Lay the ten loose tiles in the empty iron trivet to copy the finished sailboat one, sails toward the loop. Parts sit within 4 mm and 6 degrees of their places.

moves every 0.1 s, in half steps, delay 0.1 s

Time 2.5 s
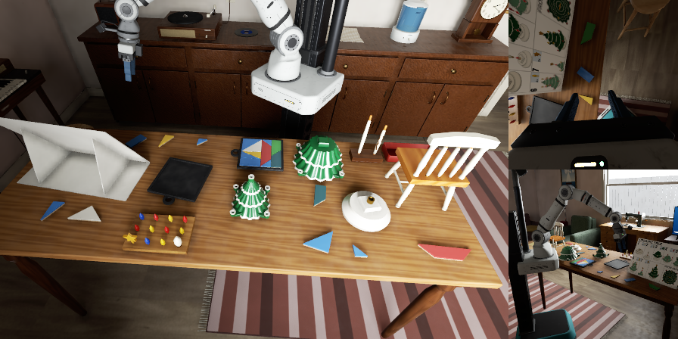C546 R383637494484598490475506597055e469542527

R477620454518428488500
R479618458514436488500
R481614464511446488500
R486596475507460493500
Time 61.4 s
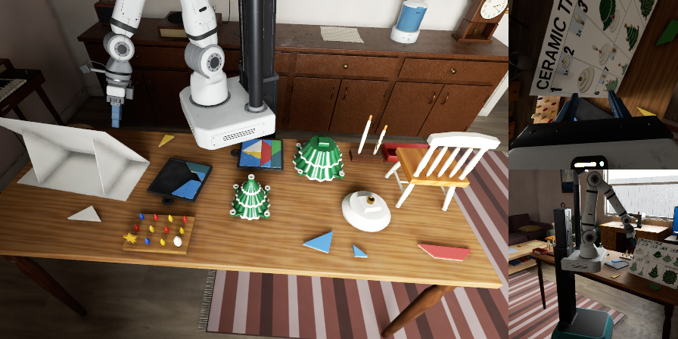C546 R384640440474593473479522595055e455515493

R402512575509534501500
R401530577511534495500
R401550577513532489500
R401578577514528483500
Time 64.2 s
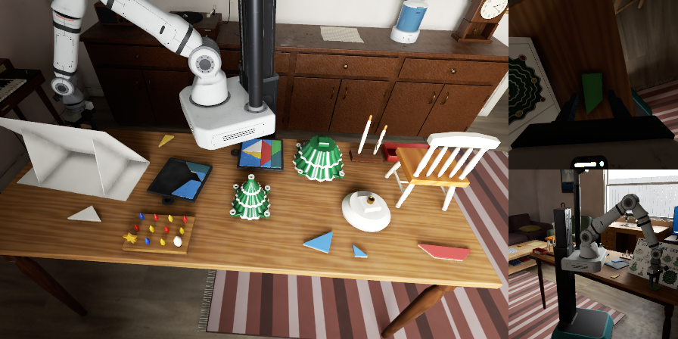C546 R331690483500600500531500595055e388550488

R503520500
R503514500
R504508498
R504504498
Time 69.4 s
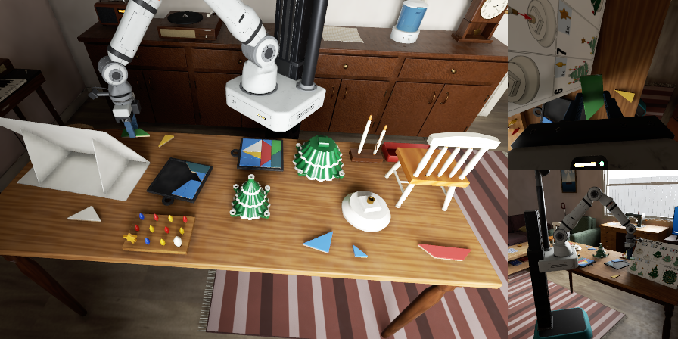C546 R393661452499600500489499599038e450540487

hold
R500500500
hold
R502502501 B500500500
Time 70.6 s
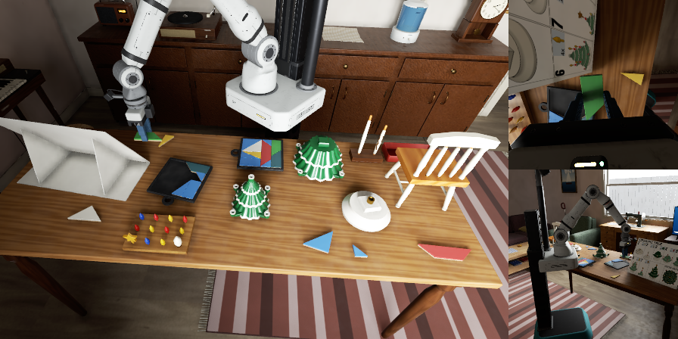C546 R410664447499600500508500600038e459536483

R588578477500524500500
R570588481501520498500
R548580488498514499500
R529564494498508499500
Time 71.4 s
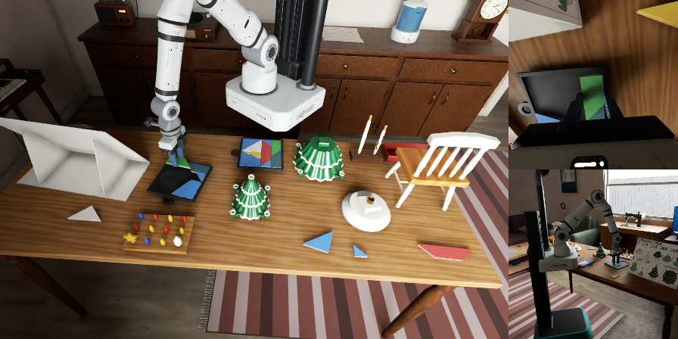C546 R430687441500600500527500596038e457546470

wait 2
R500502500
hold
R498504499
R497504500
R497502500
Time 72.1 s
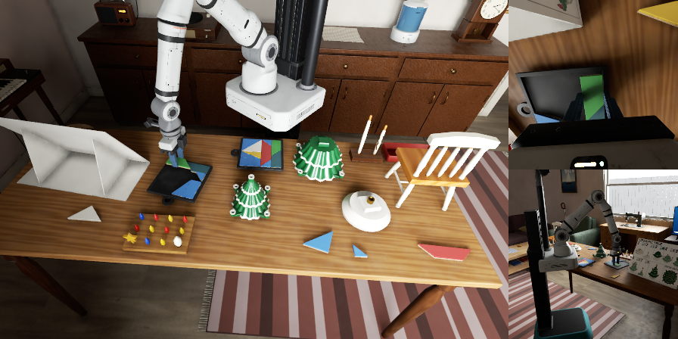C546 R430687441500600500527500596038e456546469

hold
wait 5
R501506498
hold
R502508501500502500500
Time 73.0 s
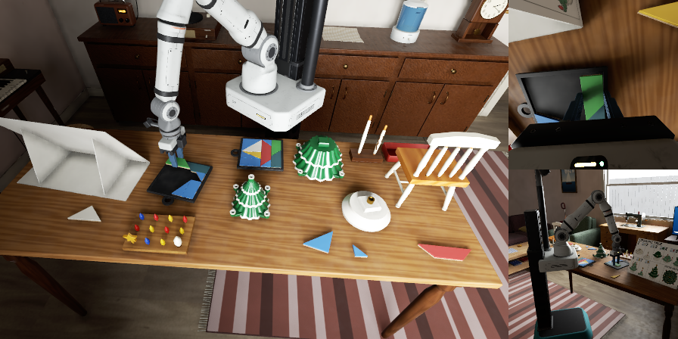C546 R430688441500600500527500596038e456546469

R502508501
R500510500
R500512500
R500512500
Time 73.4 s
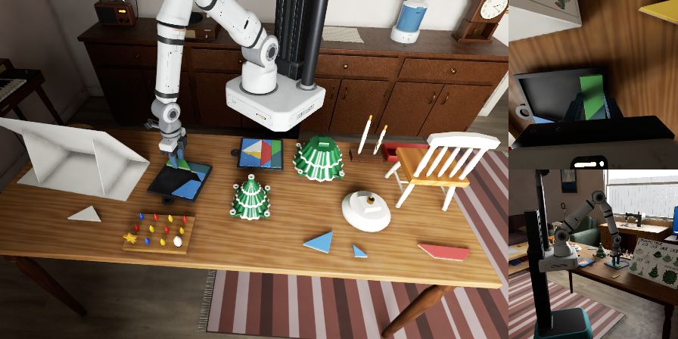C546 R430689441500600500527500596038e455547468

R500510503
R499506504
R498504506
R497502505
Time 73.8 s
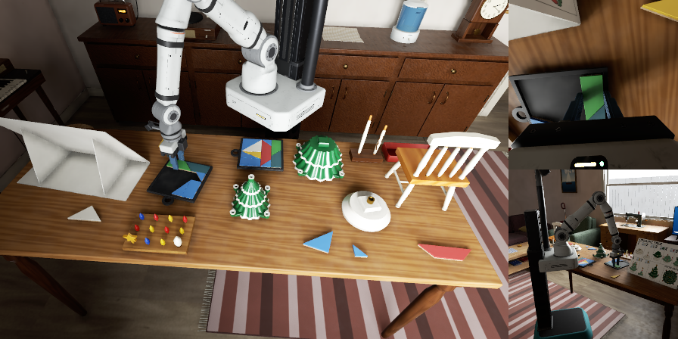C546 R430691442500600500527500596038e455548468

R498504503
hold
R500506503
R500502500
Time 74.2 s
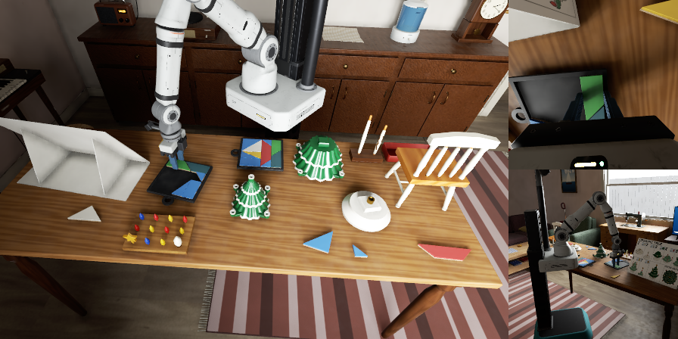C546 R429691442500600500527500596038e454548468

R500500500
hold
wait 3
R499502502
hold
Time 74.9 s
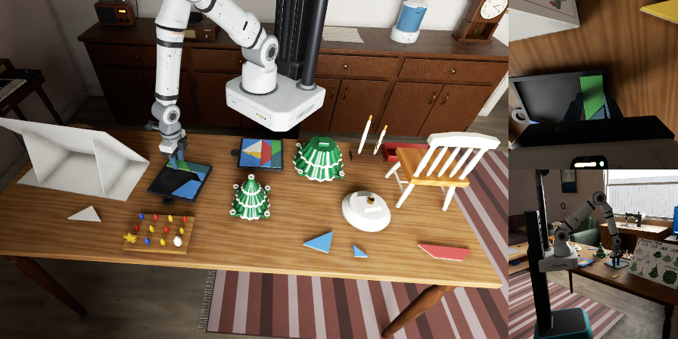C546 R429691442500600500527500596038e454548468

R496502502
hold
hold
R496502502500500500510
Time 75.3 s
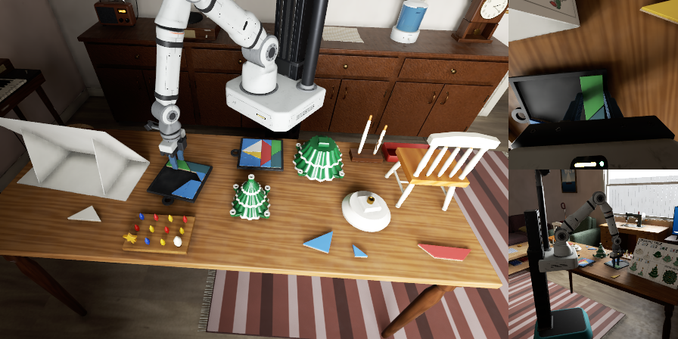C546 R429691442500600500527500596038e454548468

R496502502499500502506
hold
hold
hold
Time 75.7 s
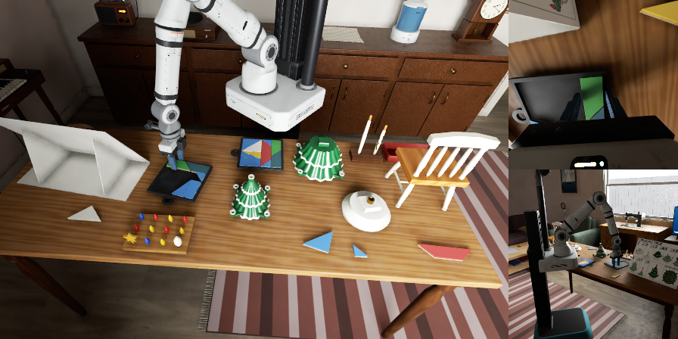C546 R429691442500600499527501596044e454548469

hold
R500500500
R500494500
R499482502
R499472504500498500506
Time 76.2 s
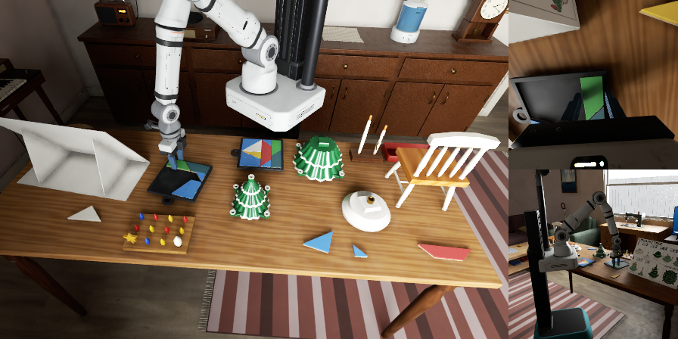C546 R429690442500600499527501596044e455547470

R497466510501492498500
R493464517501486498500
R489474529500476500500
R485486541500468500500
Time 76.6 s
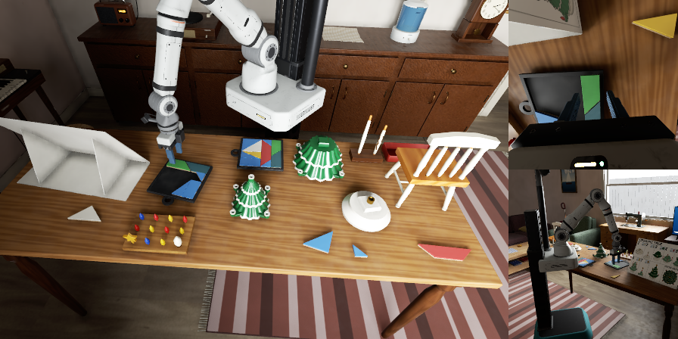C546 R428682445500600499520501598050e457541475

R478494551500460500500
R475500559500454500500
R476502561502452501500
R475502563502452501500
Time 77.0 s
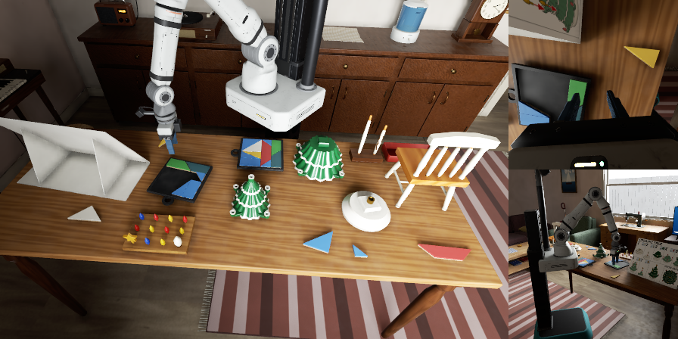C546 R423681456500600499489501599050e454539482

R475502563500450500500
R475502563500450500500
R475502563500452500500
R475502563502452501500
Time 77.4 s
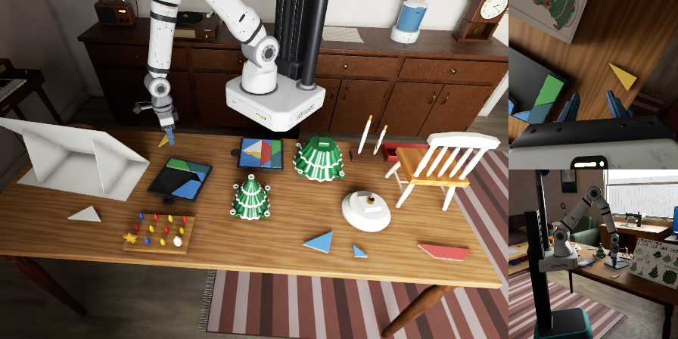C546 R418681470500600499454501589050e449539490

R476506561502454501500
R476512557500456500500
R481520548500462500500
R483526537502470501500
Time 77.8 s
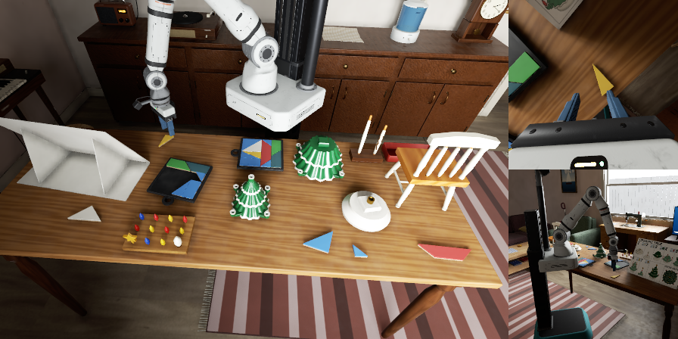C546 R413682482500600499428501569050e444540497

R490530525502480501500
R494528515500490500500
R497520508500496500500
R499512504
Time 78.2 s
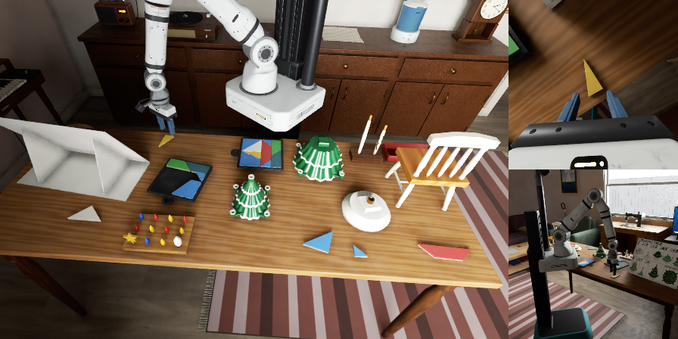C546 R411688487500600500420501559050e440543498

R500506500
hold
hold
hold
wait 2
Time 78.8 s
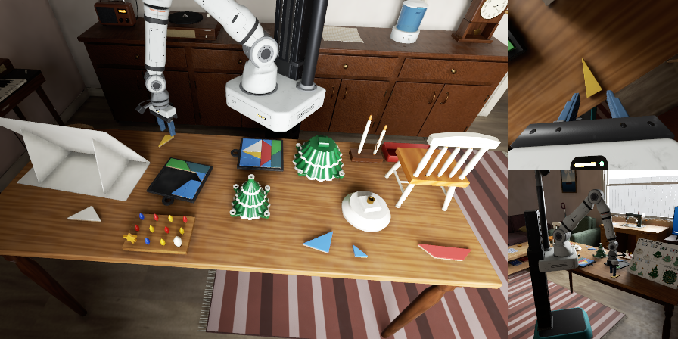C546 R411688487500600500419500559050e440544498

hold
R500504500
R497508500
R496514499
R496520499500498500500
R498524499
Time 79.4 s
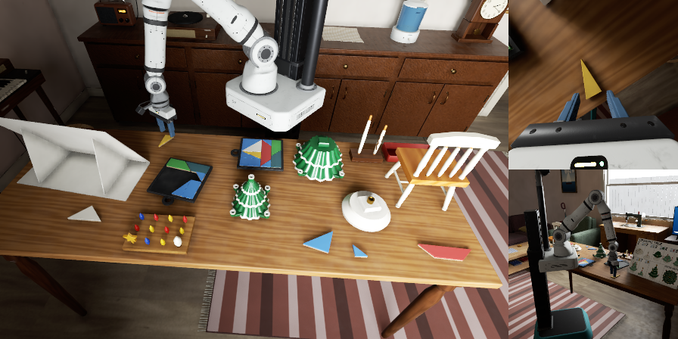C546 R410691487500600500419500559050e438546498

R498522499
R500516500
R500510500
R500506500
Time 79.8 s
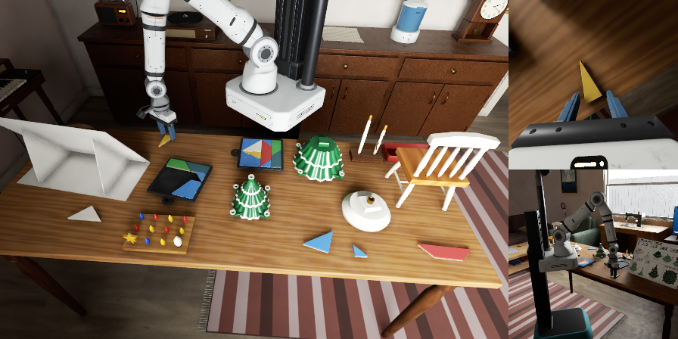C546 R410694487500600500419500559050e436548497

hold
hold
R500502500500500500473
hold
hold
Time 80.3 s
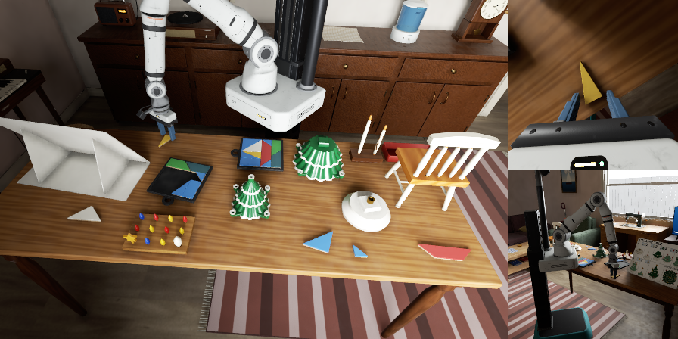C546 R410694487500600500419500559049e435548497

hold
hold
hold
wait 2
R500496500
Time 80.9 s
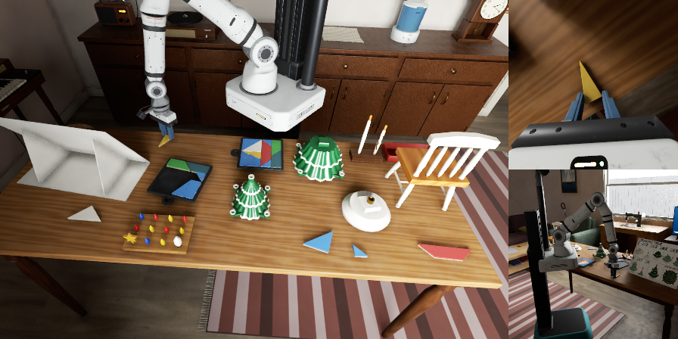C546 R410694487500600500419500559033e435548497

R500486500
R502468497
R505450489
R511442474
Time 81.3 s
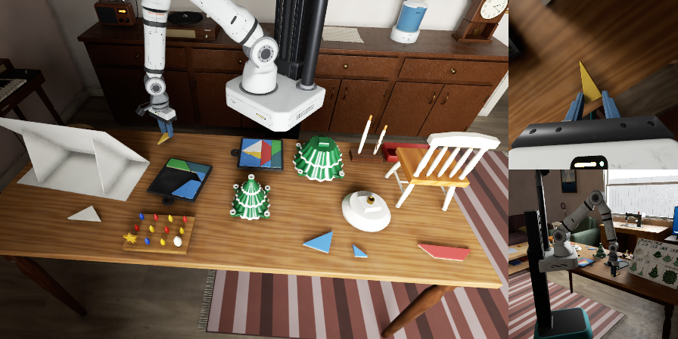C546 R410687486500600500419500559033e440543498

R521444456
R533462430500502500500
R541480409
R545496392500502500500
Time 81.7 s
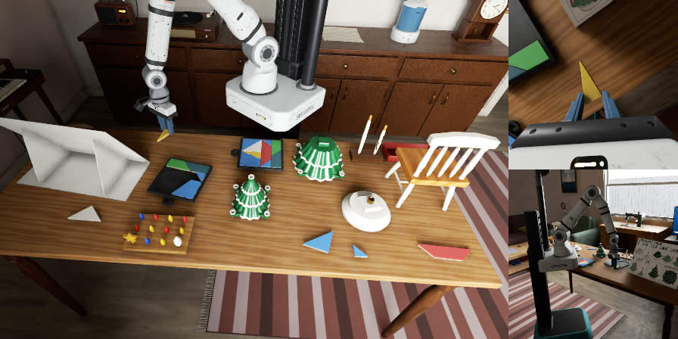C546 R416678472500600500420500559033e451537491

R548500385498502499500
R552502382498504499500
R553504381498506499500
R554508384498506499500
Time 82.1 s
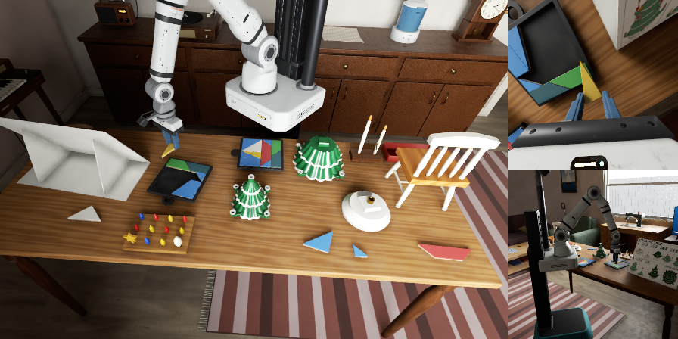C546 R427678447500600500421500562033e459539477

R550510388498506499500
R543522403497506500500
R534534421499506502500
R524540446500506500500
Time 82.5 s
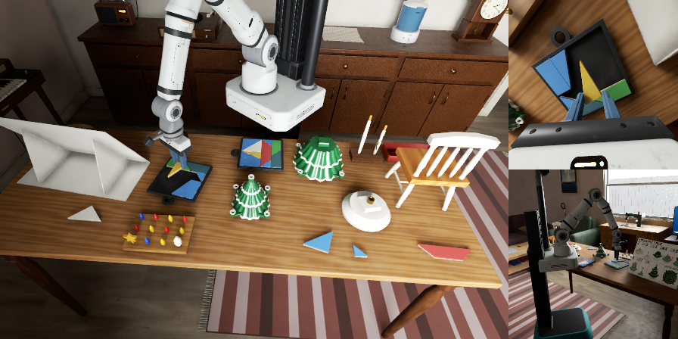C546 R437682427499600500424499565033e464545464

R514538466
R506528485
R502516494
hold
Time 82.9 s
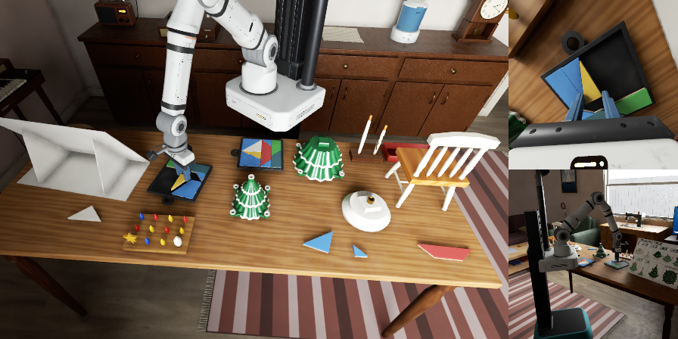C546 R439688422500600500425500566033e464549459

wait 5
R500504500
hold
R498504499
R498504499
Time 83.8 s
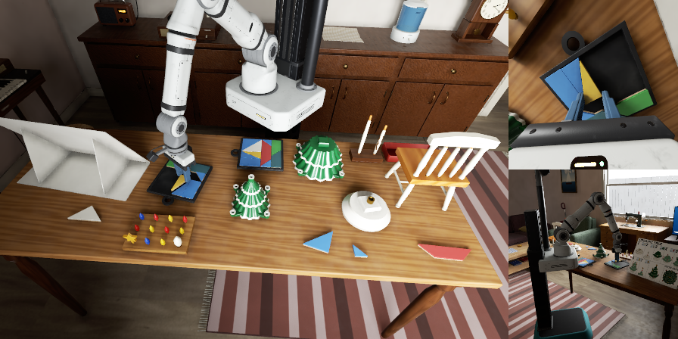C546 R438688422500600500425500566033e464550459

R500506500
R500508500
R500508500
R500508500
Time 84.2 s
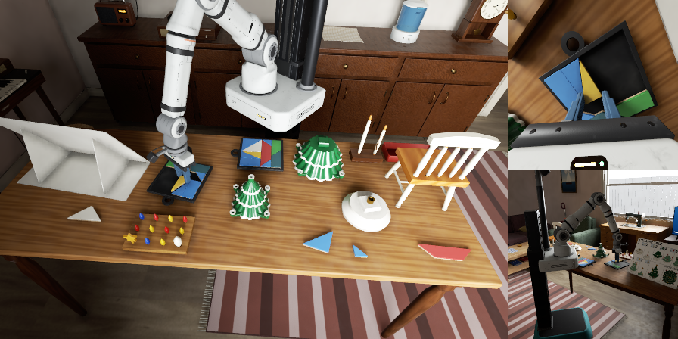C546 R438689422500600500425500566033e463551459

R500508500
R501506498
hold
R501502498
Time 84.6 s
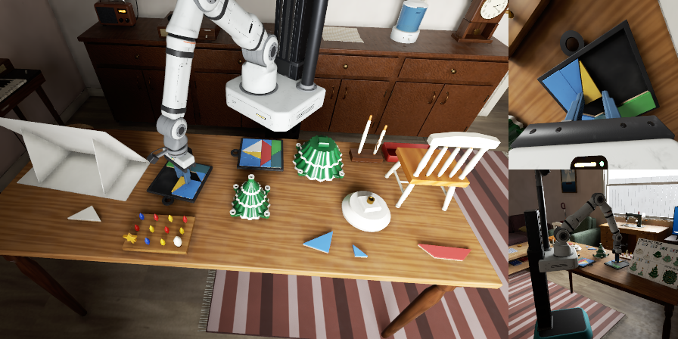C546 R438690421500600500425500566033e463551458

hold
R500504500
hold
hold
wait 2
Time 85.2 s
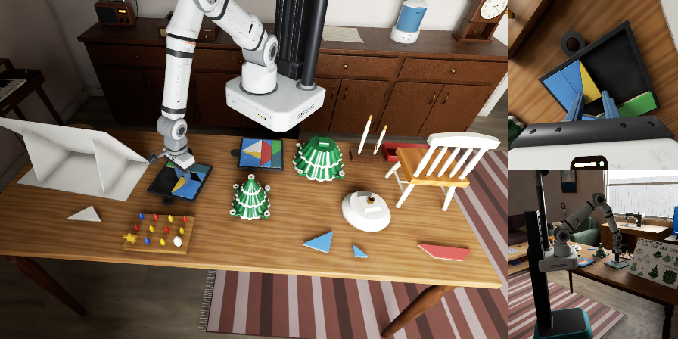C546 R438690421500600500425500566033e463551458

hold
R500502500500500500510
R500502500500500500506
hold
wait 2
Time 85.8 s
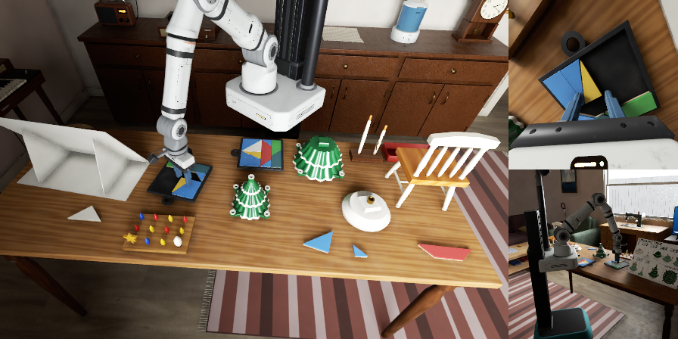C546 R438690421500600500425500566039e463551458

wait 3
R500496500
R500488500
R502466497499498502500
R504444491496494502532
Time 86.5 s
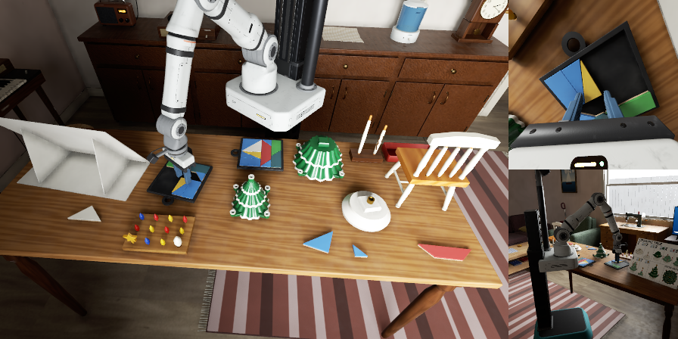C546 R438688421500600500425500566039e464549460

R510420475492486504500
R519406457489474509500
R534400436483458513500
R549402417481446516500
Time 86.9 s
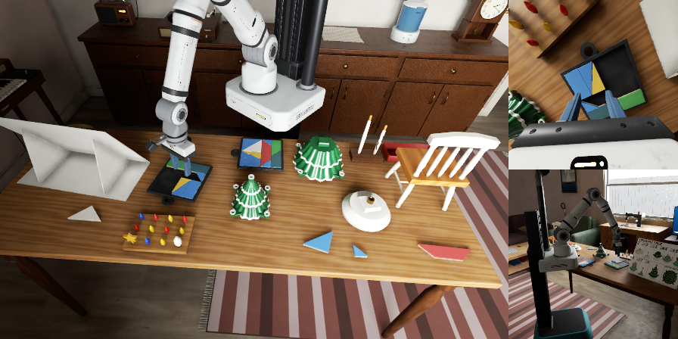C546 R441670414495600493416500554054e475537467

R565416406479436519500
R579436404478430521500
R591462410476426523500
R601484417479426522500
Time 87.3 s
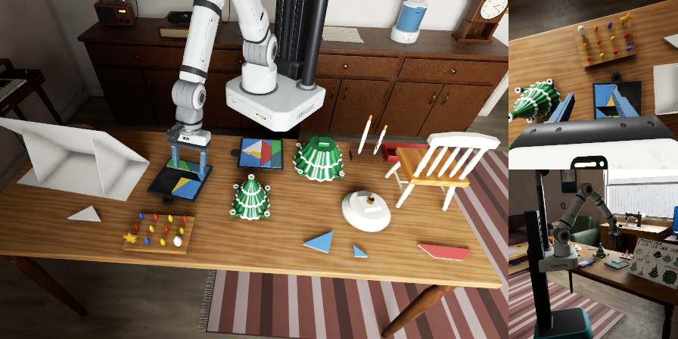C546 R456653395489596473401491510071e487531470

R608496428484428523500
R614500437489430522500
R619502447495430521500
R621504454498430520500
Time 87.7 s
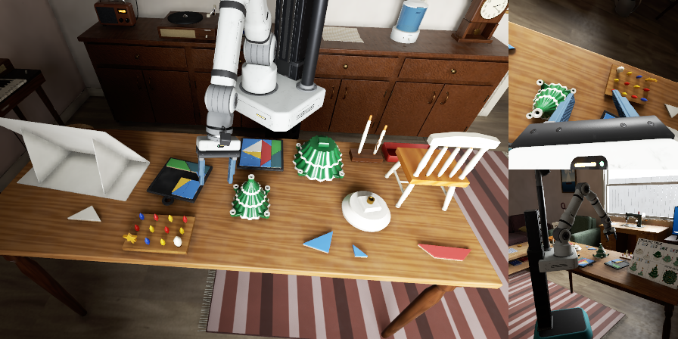C546 R480651380492591459412474460071e497532466

R624504461503430520500
R626504465506430519500
R625506469512430518500
R623512473516430519500
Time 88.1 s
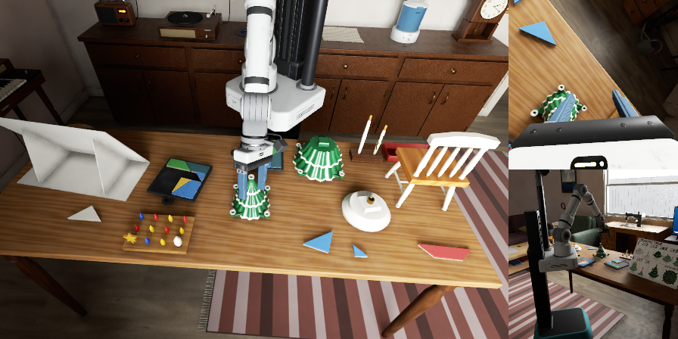C546 R506652372500591459448465422071e508535461

R623528473522430518500
R623548473527430517500
R618576469528434515500
R610596470528438513500
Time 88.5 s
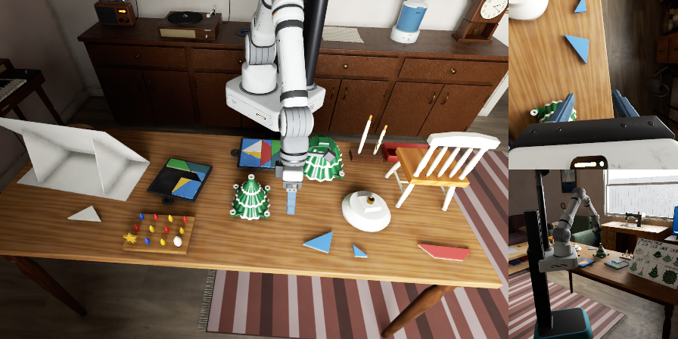C546 R532659366504597477499477403071e520548449

R591610472525446510500
R572610475521456508500
R547594482517472504500
R527572490510484503500
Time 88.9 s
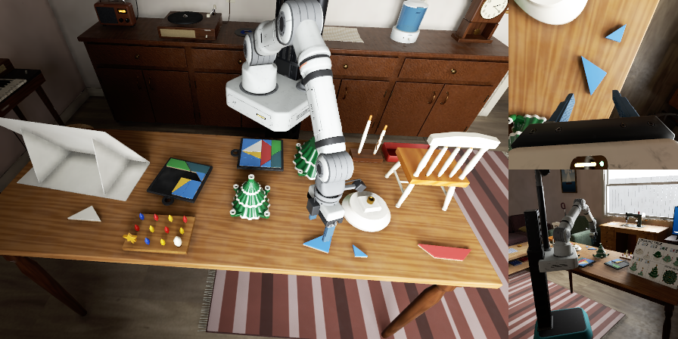C546 R550681360501600496536496407071e531573435

R511544495504492501500
R504522498
R501508498
hold
